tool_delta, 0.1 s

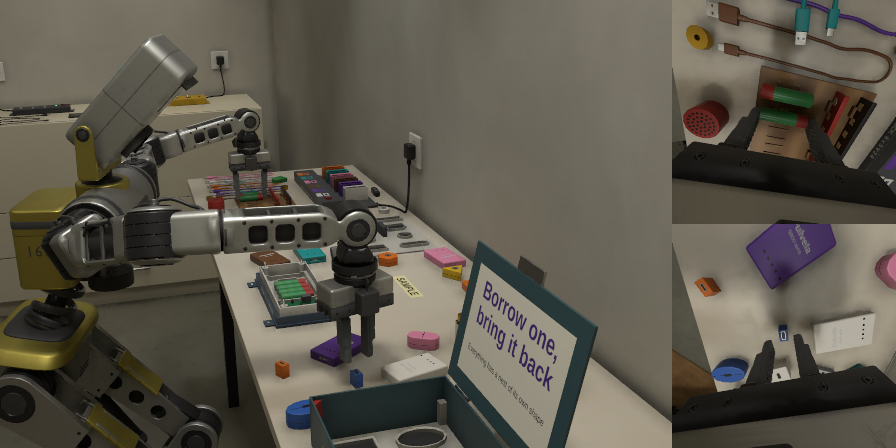R 17 570 1135, 0 100 0, 86 0 50, 28. L -254 600 2182, 0 100 0, 97 0 25, 64. Base. Camera 1430, -1 30 95, 100 3 0

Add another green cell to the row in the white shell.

L500500500500500500486
